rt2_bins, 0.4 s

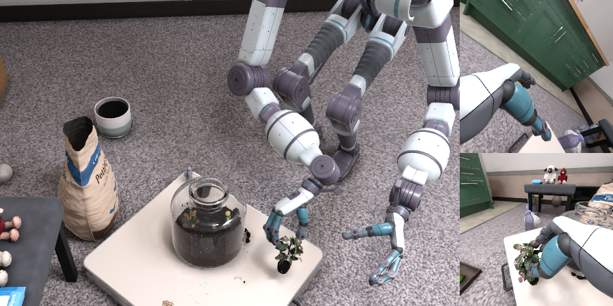R 659 202 253, 48 31 -82, 73 -67 17, 45, tips 21 24 153, 30 88 154, 6 90 155. L 644 425 361, 82 -51 -27, -50 -86 8, 119, tips 21 14 152, 30 -130 154, 6 -130 154. Camera 1518 578 1526, -58 -41 -70, -61 79 4

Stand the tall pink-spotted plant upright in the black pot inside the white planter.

0 126 126 139 128 128 128 189 128 128 128 128 128 128 128 128 128 128 128 128 128 128 128 0 128 128 128 128 128 128 128 128 128
